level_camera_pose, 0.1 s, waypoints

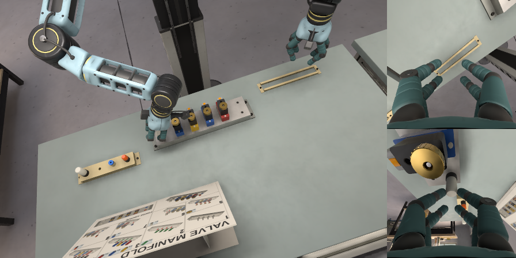R -226 664 320, -43 90 -7, 15 0 -99, 18, tips 18 -17 132, 19 18 132, -19 14 131, -19 -14 131. L 268 590 522, 0 100 -1, -90 0 43, 35, tips 18 26 131, 19 -26 131, -19 -26 131, -19 26 131. Base. Camera 763, -12 89 43, 99 14 0
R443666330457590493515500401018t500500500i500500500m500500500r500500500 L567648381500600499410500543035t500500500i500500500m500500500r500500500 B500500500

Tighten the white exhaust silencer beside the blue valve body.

R443666331459590514468500405002t500507496i500487494m500490495r500510495 L567647381500600499410501543035i500499500
